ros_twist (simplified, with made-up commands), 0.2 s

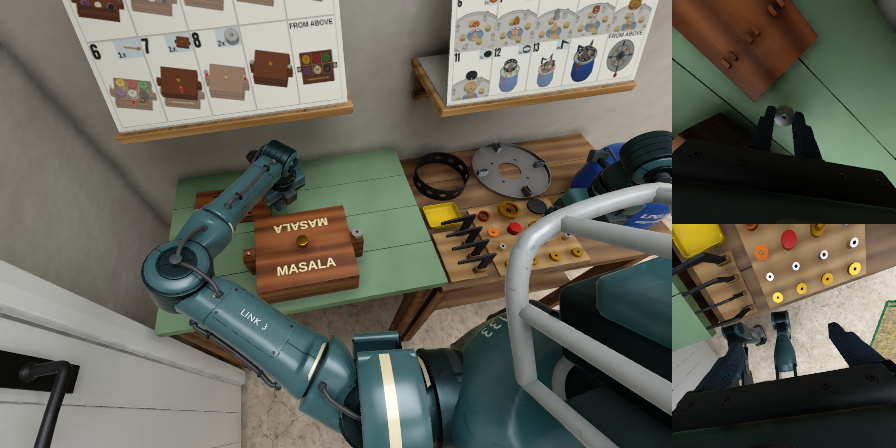R 320 -201 153, 0 0 -100, 0 -100 0, 110. L 528 397 45, 19 15 -97, 59 -80 0, 24. Base. Camera 33 263 686, 54 -1 -84, -6 -100 -3

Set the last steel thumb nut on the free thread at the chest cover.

right_twist: {linear: {x: 0.000, y: 0.000, z: 0.000}, angular: {x: 0.00, y: 0.00, z: 0.00}}
right_gripper: {position: 0.110}
left_twist: {linear: {x: -0.092, y: 0.183, z: 0.083}, angular: {x: 0.00, y: 0.00, z: 0.00}}
left_gripper: {position: 0.014}
cmd_vel: {linear: {x: 0.000, y: 0.000}, angular: {z: 0.00}}
